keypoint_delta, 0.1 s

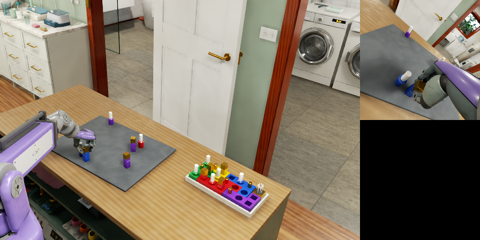R -364 914 1227, 0 100 0, 69 0 73, 18, tips 15 31 121, 24 63 123, 6 64 123, -8 30 75, -18 31 68. Base. Camera 982, 3 52 86, 100 -5 0

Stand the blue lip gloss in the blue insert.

R504483500509499510489499488t501514495i499492498m500493497r500499496l502500496 B500500500
